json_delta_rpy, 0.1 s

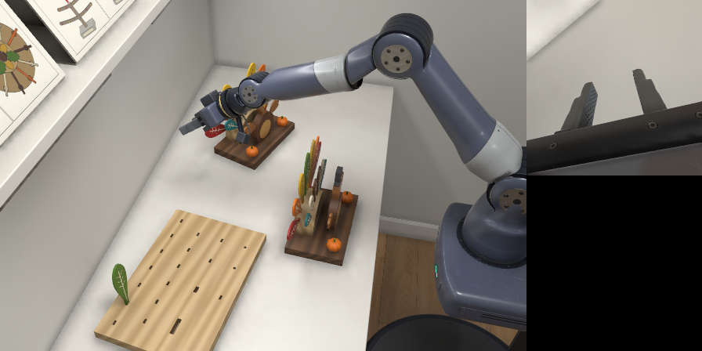R 793 -110 283, 78 -7 -62, 23 96 18, 47. Base. Camera 368 882 1096, 18 -71 -68, -97 -24 0

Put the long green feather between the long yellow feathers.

{"arm": {"position": {"x": 0.7, "y": 4.3, "z": -1.0}, "rotation": {"roll": -1.0, "pitch": 0.1, "yaw": 1.0}}}
